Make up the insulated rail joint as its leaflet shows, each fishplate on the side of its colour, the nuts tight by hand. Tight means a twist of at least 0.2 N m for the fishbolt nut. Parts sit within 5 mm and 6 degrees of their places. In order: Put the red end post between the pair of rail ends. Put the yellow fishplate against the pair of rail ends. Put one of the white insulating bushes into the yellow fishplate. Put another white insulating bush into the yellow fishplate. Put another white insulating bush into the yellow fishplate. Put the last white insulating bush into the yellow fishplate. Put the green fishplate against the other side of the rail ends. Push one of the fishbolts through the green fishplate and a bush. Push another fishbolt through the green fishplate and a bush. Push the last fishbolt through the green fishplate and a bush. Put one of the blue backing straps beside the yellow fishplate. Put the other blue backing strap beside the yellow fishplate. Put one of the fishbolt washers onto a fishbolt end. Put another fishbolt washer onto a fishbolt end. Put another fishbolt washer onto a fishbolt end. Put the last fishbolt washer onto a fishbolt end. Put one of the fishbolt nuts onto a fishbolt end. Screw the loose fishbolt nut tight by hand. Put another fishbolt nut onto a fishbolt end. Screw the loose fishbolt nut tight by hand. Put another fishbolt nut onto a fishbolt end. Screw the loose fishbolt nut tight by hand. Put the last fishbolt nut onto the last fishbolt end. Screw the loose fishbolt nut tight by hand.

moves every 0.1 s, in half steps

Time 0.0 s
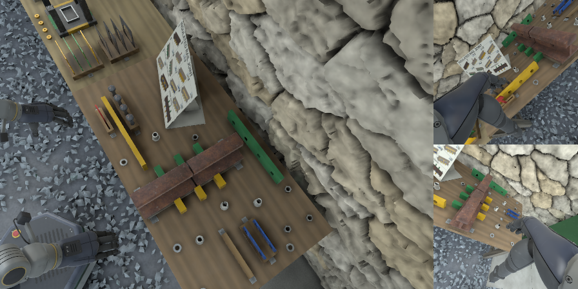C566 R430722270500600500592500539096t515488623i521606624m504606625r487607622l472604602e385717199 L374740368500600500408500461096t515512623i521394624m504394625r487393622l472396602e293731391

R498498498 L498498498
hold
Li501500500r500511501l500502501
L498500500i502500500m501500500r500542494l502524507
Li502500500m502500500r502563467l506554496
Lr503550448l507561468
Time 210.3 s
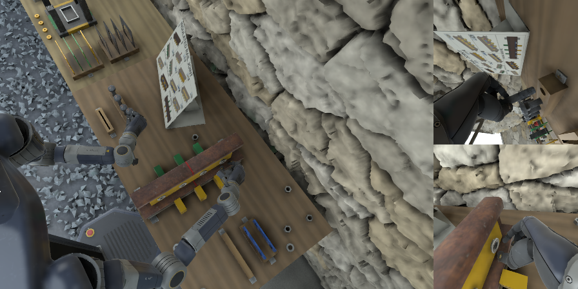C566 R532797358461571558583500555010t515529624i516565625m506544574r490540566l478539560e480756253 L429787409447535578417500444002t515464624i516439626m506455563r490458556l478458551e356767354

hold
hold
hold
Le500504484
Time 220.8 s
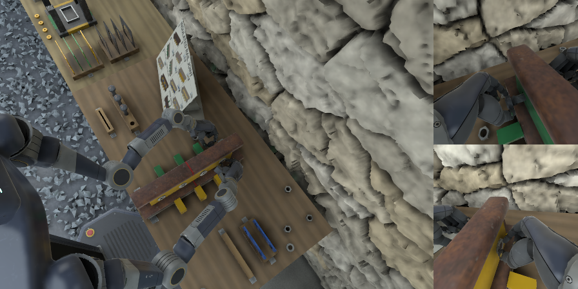C566 R530797362461571559583500555006t515533624i515563625m506544569r490540561l479539556e480756255 L515797385525590464417500444018t515476625i515431626m506456574r490460566l478461559e431748330

Rt501501500i500499500m500500497r500500497l500500498 Lt500496499i500505499
Rr500501498l500501499 Lt501488497i502512497m500500498r500500498l501500499
Rm500500499r500501500 Lt501480494i503519494m500500497r500500497l501500497
Rm500500501 Lt501478493i503521493m500500497
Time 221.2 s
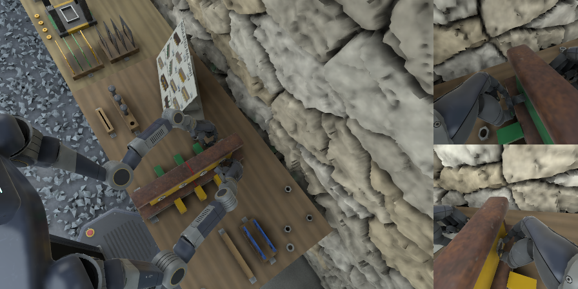C566 R530797362461571559583500555006t515532624i515563625m506544567r490541559l479540554e480756255 L515797385525590464417500444015t515475624i515433626m507456572r490460564l479461558e431748330

Rt501500500i500501500m500500502r500500501l500500501 Lt502477493i503522492m500500497r500500497l501500497
Rt501499500r500500502 Lm500500497r500500497
Rm500500502l500499502 Lm500500497l501499498
Rt500498500m500500502r500500502 Li503522493m500500497r500500497l500500498
Rt500501500i500498500
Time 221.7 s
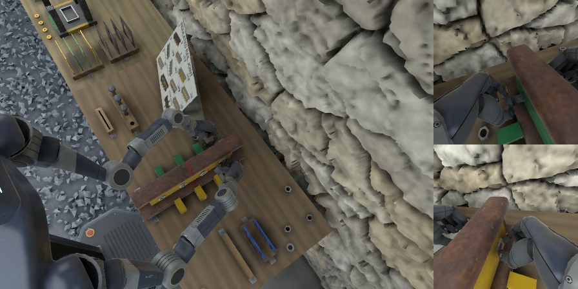C566 R530797362461571558583500555006t515532624i515564625m506544569r490541562l479539556e480756255 L515797385525590464417500444015t515475624i515433625m507456568r490460560l479460554e431748330

Lm500500497r500499497l500500498
Rt501502500i501497500m500500499r500500499l500501499 L498498498498500502500
L502498496493500509500m500500497r500499498l500499499
Rt501502500 L509498491487500515500
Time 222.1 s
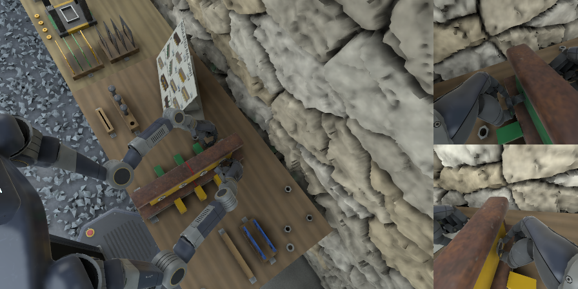C566 R530797362461571559583500555006t515532624i516563625m507544569r490541562l478540556e480756255 L515797385523590463417498444015t515474624i515433625m507456565r490459558l479460552e432747331

Ri500498499m500500499r499501499 L515498486484500522500
Ri500499500 L515498484484502524500m500499499r500499499l500499499
Rt501500500i499501500m500500501r500500501 L512498483488502517500
Rm500500502r500499502l501499501 L507498487497500506500
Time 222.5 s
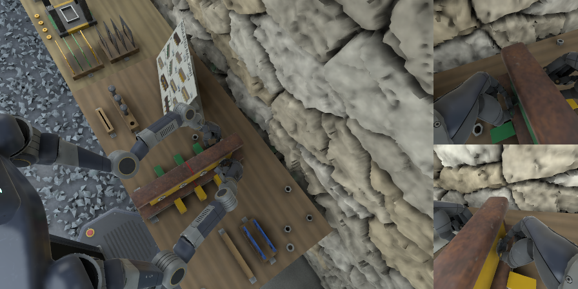C566 R530797362461571558583500555006t515532624i515563625m507544568r490541561l478540555e480756255 L518797381508587452419478446015t515474624i515433625m507455563r490459557l478459551e437740337

Rm500500503r500499503l501499502 L499496492507500491500r499499499l500499499
Rm500500503 L495496494514500481500
L493498495514500477500
L493498495514500477500
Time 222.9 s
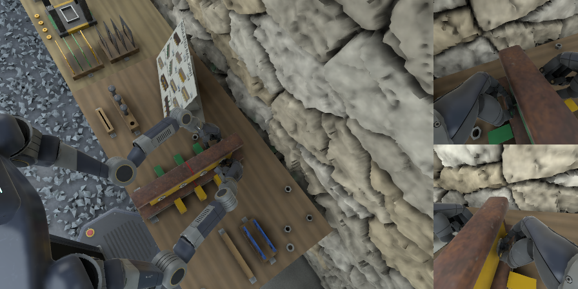C566 R530797362461571558583500555006t515532624i515564625m507543572r490540564l479539557e480756255 L518796380518589459417491445015t515474624i515433625m507455563r490458556l478458550e434745331

Rr500500501l500500501 L493500495516500478500e477524468
L493500495516500478500t502479494r500499500
L495500494514500477500
L495500492514500477500
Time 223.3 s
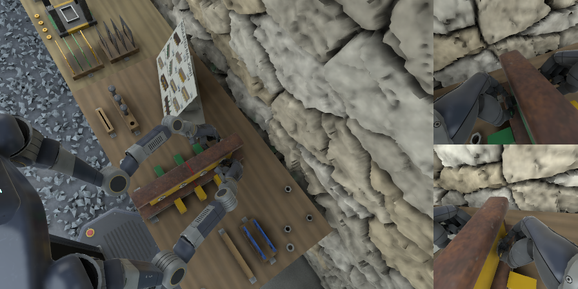C566 R530797362461571558583500555006t515532624i515564625m507543572r490540565l479539558e480756255 L518796380533589469417512445015t515474624i515433626m507455563r490457556l478458550e428751324

L495502492516500476500
hold
L502504496498500502500
L504504498489500515500
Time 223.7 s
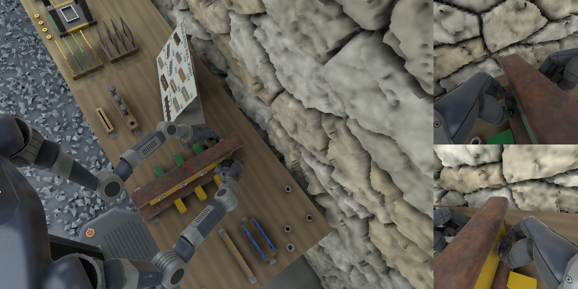C566 R530797362461571558583500555006t515532624i515564625m507543572r490540565l479539558e480756255 L517796380541588475419522445014t514473624i515433626m507455563r490457556l478458550e424754322

L506504497486500519500
L506504495484502520500
L507502493486502518500
L507502489491500515500
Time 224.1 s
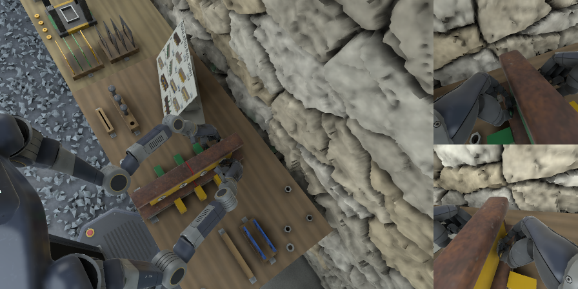C566 R530797362461571558583500555007t515532624i515564625m507543572r490540565l479539558e480756255 L518796380529589466417505444014t513473624i515433626m507455563r490457556l478458550e430749326

L507502485
L507504485498502502500
hold
hold
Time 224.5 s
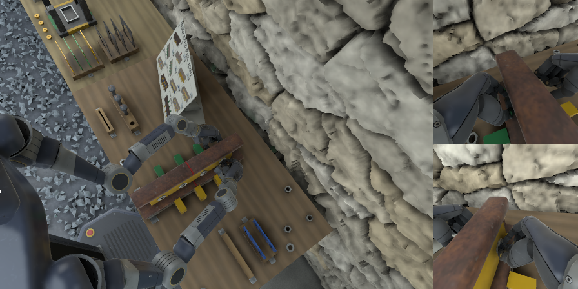C566 R530797361461571559583500555006t515532624i515564625m507543572r490540565l479539558e480756255 L519796378526590464417502444014t514473624i515433626m507455563r490457556l478458550e431748326

hold
Lt501488497i502513496
Lt500499500i500501500
Lt500501500i500499500
Lt500503500i500498500
